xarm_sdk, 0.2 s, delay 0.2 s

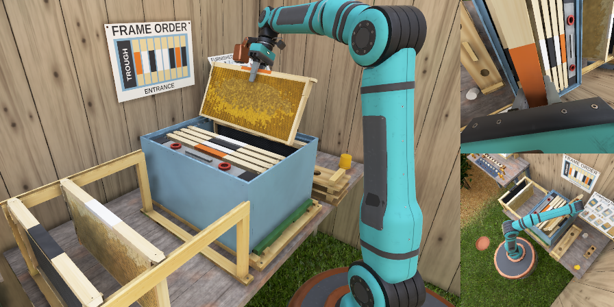R 635 -339 479, 6 43 -90, 12 89 44, 27. Base. Camera 95 644 716, 50 -75 -44, -83 -55 -1
arm.set_servo_cartesian([635.4, -339.4, 478.9, 154.0, -0.1, 172.1])
arm.set_gripper_position(212)
base.move(0.0, 0.0, 0.0)

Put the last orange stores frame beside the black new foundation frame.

arm.set_servo_cartesian([636.5, -330.6, 451.9, 153.1, -1.0, 172.7])
arm.set_gripper_position(122)
